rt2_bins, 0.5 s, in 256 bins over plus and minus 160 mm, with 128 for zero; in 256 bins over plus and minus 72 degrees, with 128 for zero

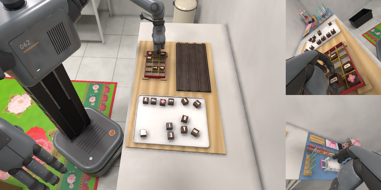R 461 -257 456, 1 -1 -100, 100 0 1, 96, tips 17 -13 122, 29 106 123, 6 107 125, -18 107 121. L 284 510 66, 0 1 -100, -63 78 0, 12, tips 17 -26 108, 25 -63 109, 6 -45 67, -13 -42 60. Camera 731 -229 890, -34 44 -83, 82 57 -3

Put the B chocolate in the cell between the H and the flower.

0 128 128 128 128 128 128 0 128 128 128 128 128 128 128 128 128 128 128 128 128 129 125 128 128 128 255 128 128 128 128 128 128 128 128 128 128 128 128
